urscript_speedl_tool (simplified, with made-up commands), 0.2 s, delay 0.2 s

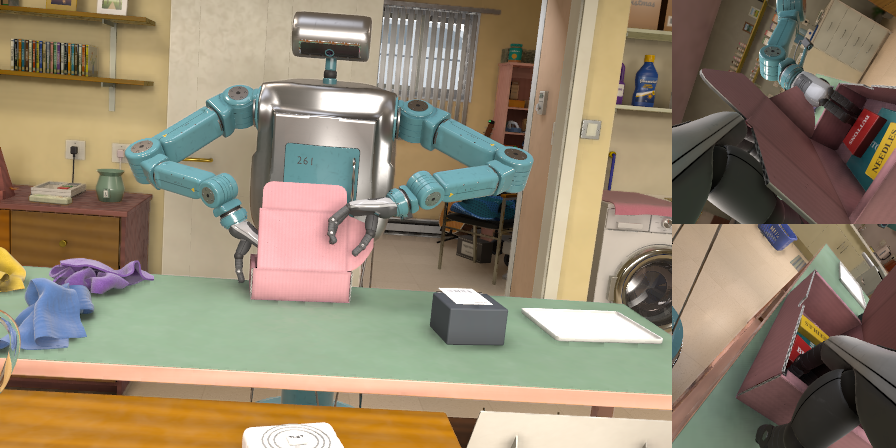R -161 441 1599, -7 99 -8, 100 7 -5, 36, tips 15 22 124, 22 70 125, 4 74 125. L 47 326 1530, -38 85 -37, 91 41 -1, 41, tips 15 -19 125, 22 -75 126, 4 -75 125. Base. Camera 460, 1 18 98, 100 -8 0

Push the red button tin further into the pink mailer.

right: speedl(in_tool([0.000, 0.000, 0.000, 0.00, 0.00, 0.00]), a=5)
right: rq_move(155)
right: set_thumb([0.000, 0.000, 0.000])
right: set_index([-0.002, 0.005, 0.000])
right: set_middle([0.000, 0.000, 0.000])
left: speedl(in_tool([-0.039, -0.034, 0.043, 0.00, -0.32, 0.00]), a=5)
left: rq_move(147)
left: set_thumb([0.000, 0.000, 0.000])
left: set_index([0.000, 0.000, 0.000])
left: set_middle([0.000, 0.000, 0.000])
set_base([0.000, 0.000, 0.00])
